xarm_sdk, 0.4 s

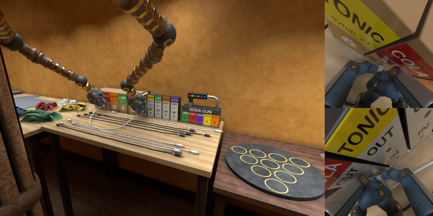R 794 12 52, 63 0 -78, -78 0 -63, 0, tips 0 22 142, 15 5 178, 0 -24 105, -14 4 178. L 789 384 55, 62 -8 -78, 78 -9 63, 0, tips 0 -21 145, 12 -7 175, 0 23 108, -17 -4 178. Base. Camera -224 -607 429, 87 39 -29, 41 -91 1
right.set_servo_cartesian([794.4, 12.0, 51.6, -141.2, -0.1, -89.9])
right.set_gripper_position(0)
right.move_thumb(0.0, 22.0, 142.3)
right.move_index(15.3, 5.4, 178.1)
right.move_middle(0.0, -24.1, 105.4)
right.move_ring(-14.2, 4.1, 177.9)
left.set_servo_cartesian([789.3, 383.9, 55.0, 141.3, 0.4, 83.1])
left.set_gripper_position(0)
left.move_thumb(0.0, -21.3, 144.6)
left.move_index(11.8, -6.6, 175.4)
left.move_middle(-0.1, 23.1, 108.5)
left.move_ring(-17.3, -3.7, 178.1)
base.move(0.0, 0.0, 0.0)

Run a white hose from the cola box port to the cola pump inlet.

right.set_servo_cartesian([793.2, 11.7, 49.2, -140.7, -0.1, -89.9])
right.move_thumb(0.0, 32.0, 126.9)
right.move_index(-2.9, -0.1, 167.8)
right.move_middle(0.0, -25.4, 113.1)
right.move_ring(4.0, 1.0, 167.9)
left.set_servo_cartesian([787.1, 384.3, 51.8, 141.1, 0.3, 83.2])
left.move_thumb(0.0, -32.5, 127.3)
left.move_index(-4.1, -0.1, 164.9)
left.move_middle(-0.1, 25.7, 113.2)
left.move_ring(0.4, 0.5, 168.0)
base.move(0.2, 0.0, 0.0)
